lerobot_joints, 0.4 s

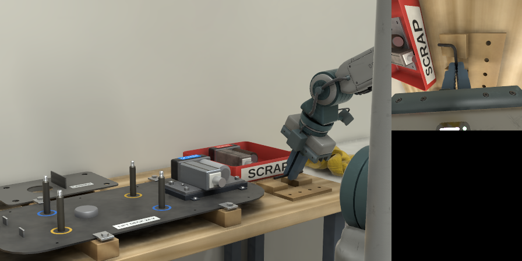R joints 78 53 68 107 121 -35 96, 581 -245 839, 47 7 -88, -87 -14 -47, 4. Torso joints 408. Camera -496 608 1192, 85 -49 -19, -49 -87 0
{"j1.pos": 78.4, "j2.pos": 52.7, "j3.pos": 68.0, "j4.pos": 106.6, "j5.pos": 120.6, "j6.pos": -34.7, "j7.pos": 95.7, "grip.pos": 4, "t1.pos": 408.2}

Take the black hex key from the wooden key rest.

{"j1.pos": 80.8, "j2.pos": 52.7, "j3.pos": 72.5, "j4.pos": 109.8, "j5.pos": 112.8, "j6.pos": -32.9, "j7.pos": 79.7, "grip.pos": 0, "t1.pos": 409.2}
